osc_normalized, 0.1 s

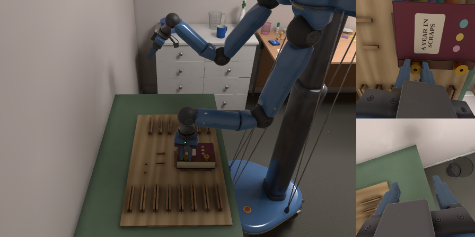R 649 -295 295, 54 -7 -84, -14 -99 0, 70. L 475 281 82, 0 0 -100, -98 18 0, 23. Base. Camera 525 1143 973, -1 -79 -62, -100 2 0

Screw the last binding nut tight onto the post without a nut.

[0.000, 0.000, 0.000, 0.000, 0.000, 0.000, -0.50, 0.000, 0.000, 0.000, 0.000, 0.000, -0.350, 1.00, 0.000, 0.000, 0.000]
